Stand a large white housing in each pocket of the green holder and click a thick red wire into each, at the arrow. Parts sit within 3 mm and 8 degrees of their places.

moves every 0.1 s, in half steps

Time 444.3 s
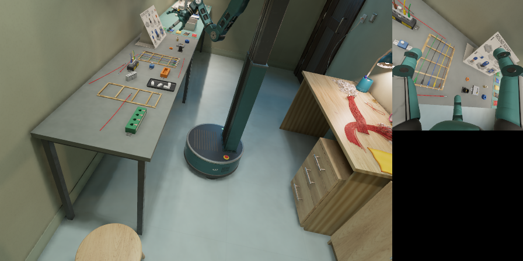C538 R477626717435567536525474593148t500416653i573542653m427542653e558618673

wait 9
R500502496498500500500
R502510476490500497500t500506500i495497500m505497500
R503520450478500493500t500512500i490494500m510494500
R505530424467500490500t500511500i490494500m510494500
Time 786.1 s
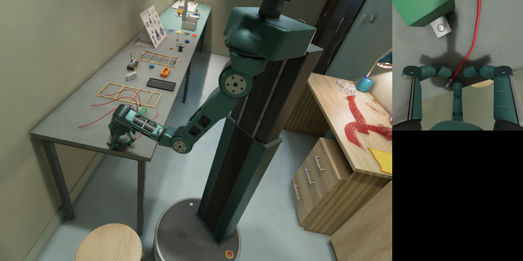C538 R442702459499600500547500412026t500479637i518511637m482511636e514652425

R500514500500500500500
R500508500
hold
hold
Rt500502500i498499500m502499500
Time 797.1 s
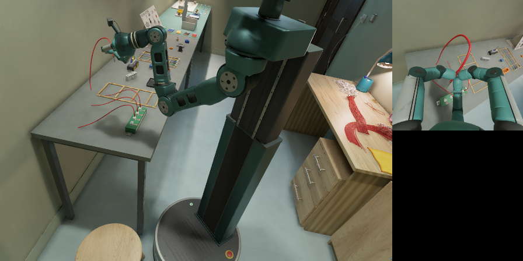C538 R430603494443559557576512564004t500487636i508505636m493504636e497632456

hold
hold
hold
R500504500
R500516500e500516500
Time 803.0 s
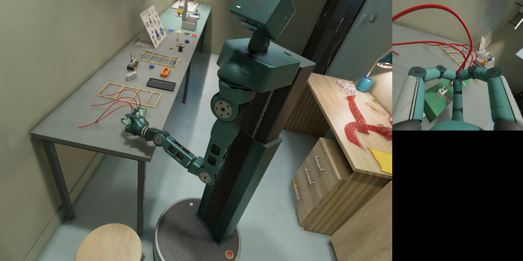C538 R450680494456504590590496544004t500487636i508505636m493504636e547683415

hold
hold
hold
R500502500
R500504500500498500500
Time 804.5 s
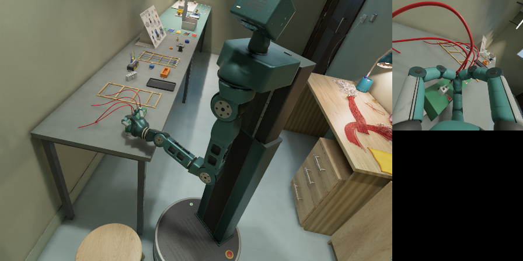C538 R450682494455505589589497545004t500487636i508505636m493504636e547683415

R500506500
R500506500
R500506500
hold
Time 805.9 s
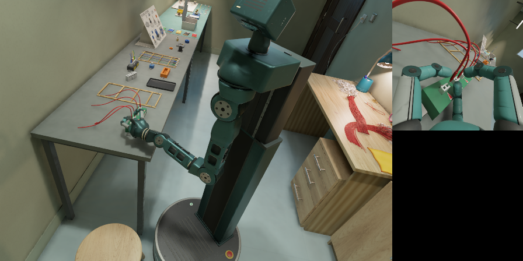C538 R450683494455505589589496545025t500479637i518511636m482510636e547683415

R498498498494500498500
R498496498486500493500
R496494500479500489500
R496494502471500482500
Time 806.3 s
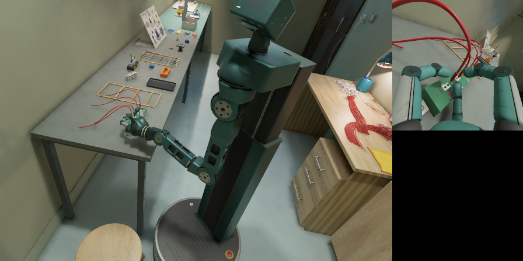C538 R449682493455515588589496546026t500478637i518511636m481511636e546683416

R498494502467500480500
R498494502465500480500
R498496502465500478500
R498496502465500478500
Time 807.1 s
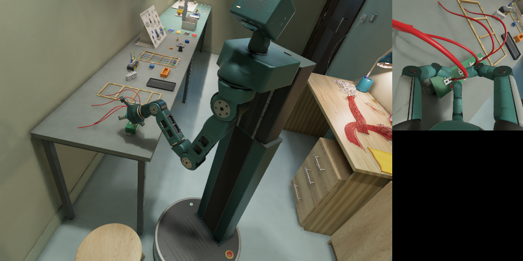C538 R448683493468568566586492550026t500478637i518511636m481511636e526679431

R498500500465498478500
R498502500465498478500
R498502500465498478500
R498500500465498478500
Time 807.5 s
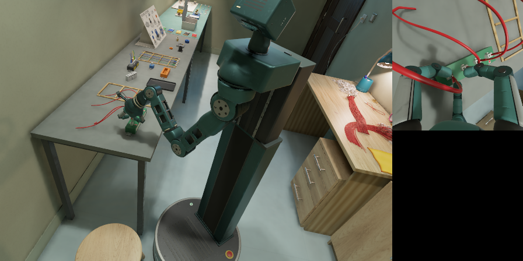C538 R448683493480586546584491553026t500478637i519511636m481511636e514672442

R498500500465498480500
R500502502465498480500
R500502502469498482500
R500502500477500486500
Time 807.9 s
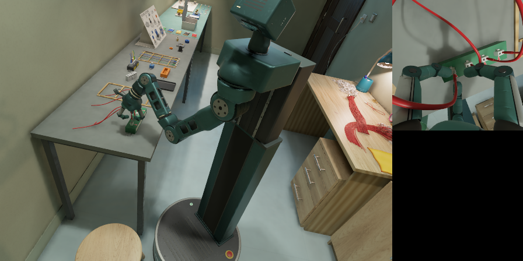C538 R448683493493597523582492557027t500478637i519511637m481511636e506664452

R500504498484500493500
R500506500492500497500i499499500
R500504500
hold
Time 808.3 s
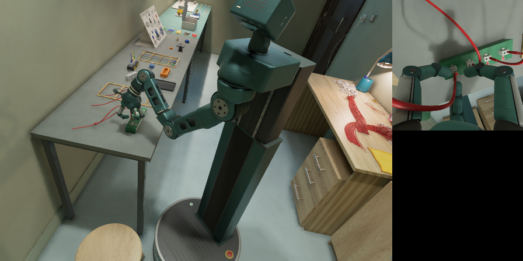C538 R449683492497599516582493557027t500478637i519511637m481511636e505661455

hold
Ri498499500
R500506498504500500500
R500506496510500501500
R498506494516498501500
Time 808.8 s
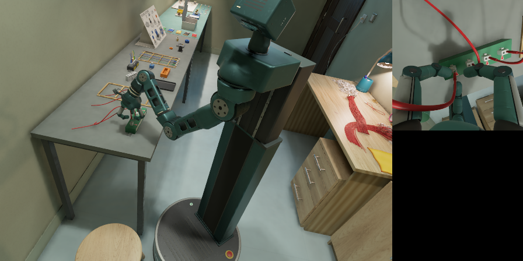C538 R449684492497598520582491557026t500478637i518511637m481511636e505662453

R499508492518498501500
R498506494514500501500
R500502496508500501500i499499499
R500502500
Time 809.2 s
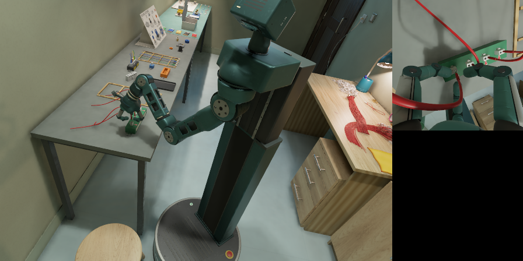C538 R448684491496596529581486557026t500478637i518511637m481511636e506665450

hold
Rt500505500i495497500m504498500
Ri496498500
Rt500505500i496498500m504498500
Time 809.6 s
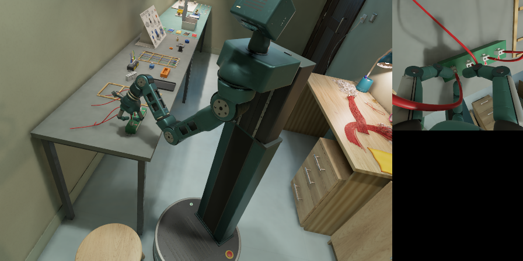C538 R448684491496595530581486557020t500482637i516509637m484509636e506665449

Rt500504500i495497500m504498500
Rt500504500m504498500
Rt500504500i495497499m504498500
Rt500504500i494497499m504498500
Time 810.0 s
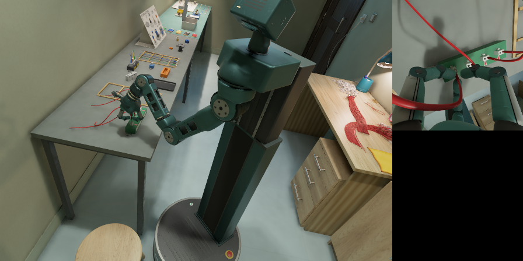C538 R448684491496595530581486557011t500487637i513507637m488507636e506665449

Rt500505500i495497499m504498500
Rt500505500i495497500m504498500
Rt500500499i499500500m502499500
Rt500506494i491495492m509495492
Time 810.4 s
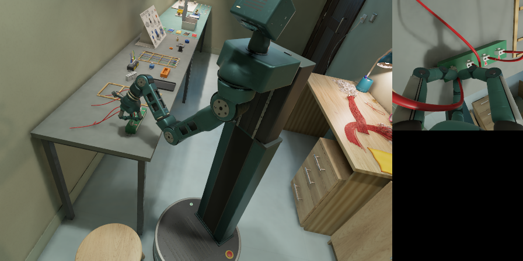C538 R448684491496596529581486557003t500491637i509505638m491505637e506665449

Rt500514488i482490482m518490483
Rt500516487i479488479m521488479
Rt500513490i484490485m517490484
Rt500514489i482490483m520489481
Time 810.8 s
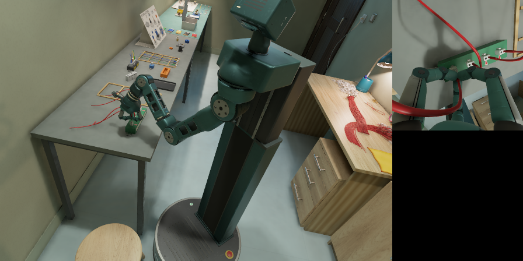C538 R449685491496596529581486557001t500491636i507504635m491505636e506665449

Rt500516487i480489480m521487478
R500500502498500502500t500518485i478487477m523486475
R502504504494500506500
R502508506491500509500i479488478
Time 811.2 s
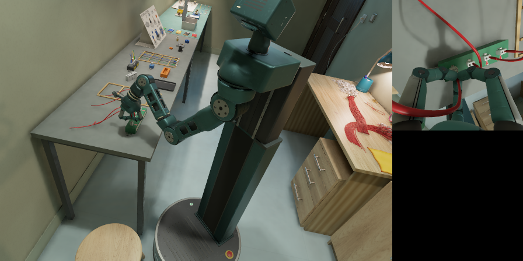C538 R449685491495596527581489557001t500491635i507504635m491505636e507665450

R502510506491500509500
R502514504493500508500
R500518502496500506500
R500520502
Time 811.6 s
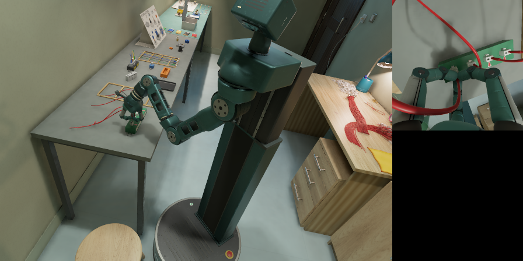C538 R449686491489597522582497557001t500491635i507504635m491505636e509666451

R500520502
R500518502i478487477
R500520502
R498522502
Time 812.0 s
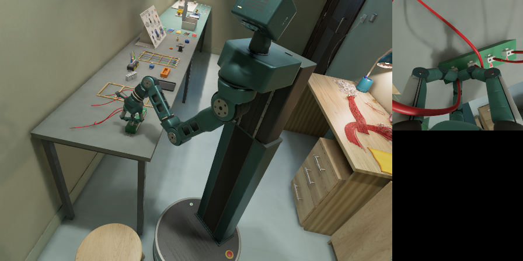C538 R449688492488597522582497558001t500491635i507504635m491505636e510667451

R498524502
R500520502
hold
R498518502498500498500
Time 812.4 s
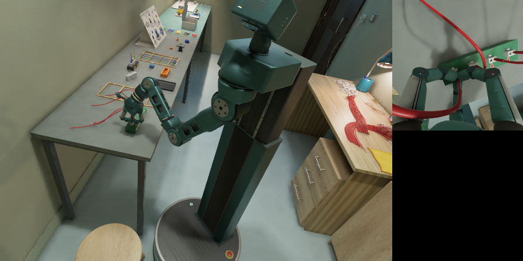C538 R449688492488597522582497558001t500491635i507504635m491505636e510667450

hold
hold
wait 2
R500520500
R500524500
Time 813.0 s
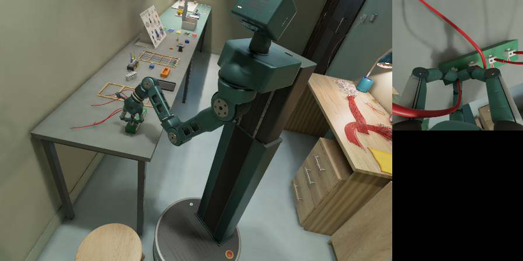C538 R449689492488597521582498558001t500491635i507504635m491505635e510667451

R500526500
R498526502
R500522500
hold
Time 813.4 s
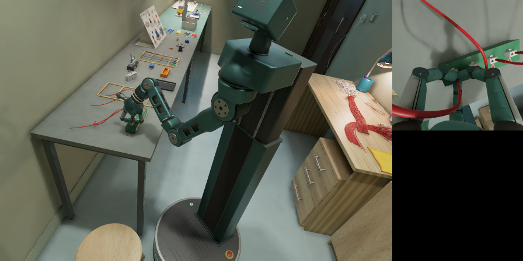C538 R449690492488597522582497557001t500491635i507504635m491505635e511667450

hold
hold
hold
R500514500
R500508500m524486477
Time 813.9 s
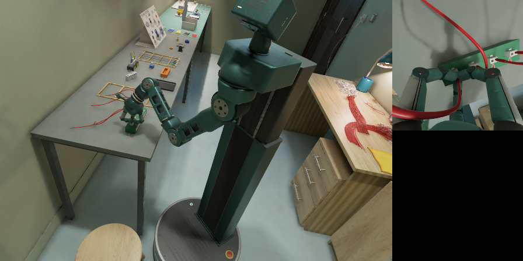C538 R449689492488597521582497558001t500491635i507504635m491505636e510667450

Rt500511490i485491484m517490484
Rt500497498i500500496m502499495
Rt500488501i511507501m491505500
Rt500486502i513508502m489506502
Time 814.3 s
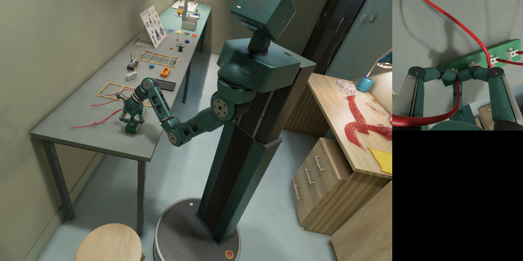C538 R449690492489597521582497557012t500484635i511506634m488507634e511667450

Rt500488502i514508503m489507503
R498500502t500496501i511506503m495503502
Ri510506502
R500498504i509505502
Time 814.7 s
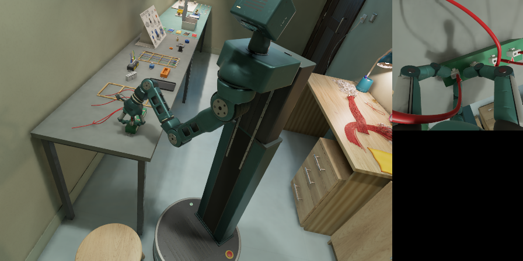C538 R449691491489597521582497557028t500477637i519511635m480511637e511667450

R508494499i508505503
R517490491504500502500t500498500i510506503m498501500
R529484482512500507500t500497500
R538478470517500509500i507504501m498501500
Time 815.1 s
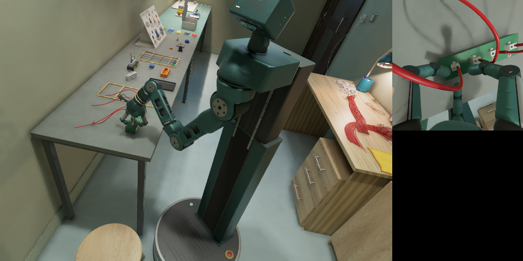C538 R453688489486595527582496557037t500475637i527516638m479512637e514670447

R542476463521500511500t500496500i505503500m496502500
R542478463523500512500t500496500i499499499
R542480465523500512500t500494500i499499499m495503500
R540480467521500509500t500497500i497498499m497502500
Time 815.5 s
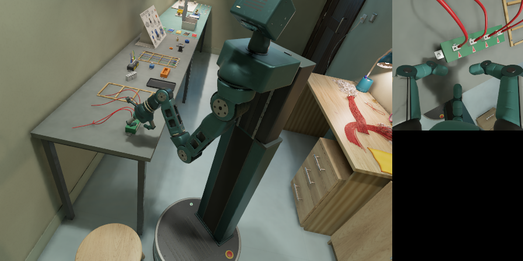C538 R462683481477588543582494557045t500470637i528516637m474515637e523677436

R532482472517502509500t500496501i500500501m496502501
R521488479512500507500
R511494491506500502500t500498501
hold
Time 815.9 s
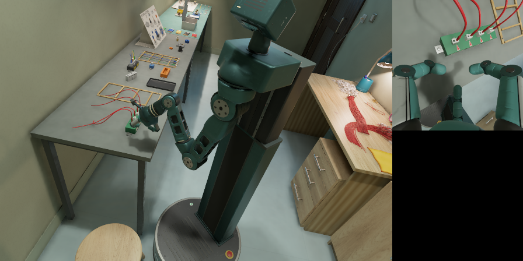C538 R466680478474583549583493556049t500467638i528516638m472516638e529680430

R500502500
hold
hold
hold
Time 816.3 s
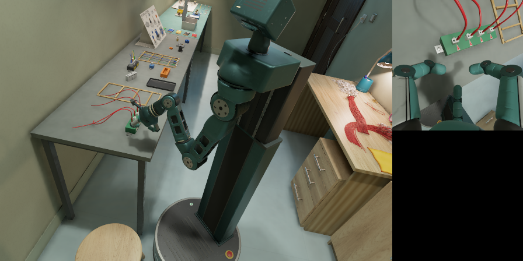C538 R466680477474583549583493556049t500467638i528516638m472516638e529680430

hold
hold
hold
hold
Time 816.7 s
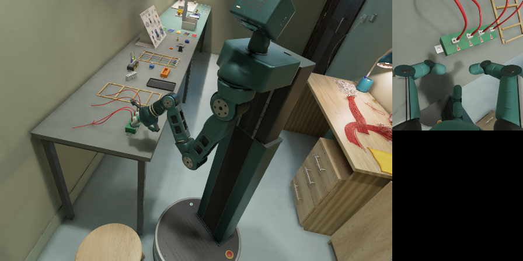C538 R466680478474583549583493556049t500467638i528516638m472516638e529680430

done
